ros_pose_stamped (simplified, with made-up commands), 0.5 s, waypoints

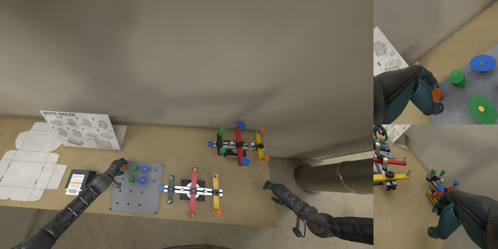R 156 -428 1053, 1 0 -100, 93 38 1, 38, tips 15 20 124, 24 73 126, 6 74 125, -10 40 66. L 339 409 890, 0 1 -100, -99 12 1, 40, tips 15 -20 124, 23 -74 125, 6 -74 125, -10 -40 66. Base. Camera 219 -3 1836, 40 -2 -92, -5 -100 0
right_pose: {position: {x: 0.1556, y: -0.4275, z: 1.0533}, orientation: {x: 0.559, y: 0.829, z: 0.003, w: 0.005}}
right_gripper: {position: 0.0381}
right_thumb: {thumb_x: 0.0147, thumb_y: 0.0205, thumb_z: 0.1241}
right_index: {index_x: 0.0239, index_y: 0.0733, index_z: 0.1256}
right_middle: {middle_x: 0.0060, middle_y: 0.0738, middle_z: 0.1254}
right_ring: {ring_x: -0.0100, ring_y: 0.0403, ring_z: 0.0660}
left_pose: {position: {x: 0.3385, y: 0.4089, z: 0.8900}, orientation: {x: -0.664, y: 0.748, z: 0.006, w: 0.003}}
left_gripper: {position: 0.0396}
left_thumb: {thumb_x: 0.0145, thumb_y: -0.0195, thumb_z: 0.1239}
left_index: {index_x: 0.0233, index_y: -0.0738, index_z: 0.1251}
left_middle: {middle_x: 0.0061, middle_y: -0.0744, middle_z: 0.1251}
left_ring: {ring_x: -0.0096, ring_y: -0.0403, ring_z: 0.0661}
base: {forward: 0.0000, left: 0.0000, turn_left: 0.000}

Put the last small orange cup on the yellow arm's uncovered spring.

right_pose: {position: {x: 0.1553, y: -0.4274, z: 1.0533}, orientation: {x: 0.559, y: 0.829, z: 0.004, w: 0.005}}
right_gripper: {position: 0.0379}
right_thumb: {thumb_x: 0.0148, thumb_y: 0.0198, thumb_z: 0.1241}
right_index: {index_x: 0.0238, index_y: 0.0738, index_z: 0.1256}
right_middle: {middle_x: 0.0060, middle_y: 0.0737, middle_z: 0.1254}
right_ring: {ring_x: -0.0100, ring_y: 0.0401, ring_z: 0.0660}
left_pose: {position: {x: 0.3386, y: 0.4089, z: 0.8860}, orientation: {x: -0.664, y: 0.748, z: 0.006, w: 0.003}}
left_gripper: {position: 0.0312}
left_thumb: {thumb_x: 0.0146, thumb_y: -0.0245, thumb_z: 0.1239}
left_index: {index_x: 0.0234, index_y: -0.0698, index_z: 0.1251}
left_middle: {middle_x: 0.0061, middle_y: -0.0694, middle_z: 0.1251}
left_ring: {ring_x: -0.0096, ring_y: -0.0402, ring_z: 0.0662}
base: {forward: 0.0001, left: -0.0002, turn_left: 0.000}
